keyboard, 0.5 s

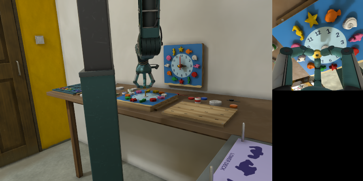R 36 251 1147, 0 100 0, -9 0 -100, 20, tips 0 -20 135, 15 9 136, -15 9 136. Base. Camera 325, -1 22 97, 100 6 0

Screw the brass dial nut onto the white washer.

> d1 f4 s30 x14
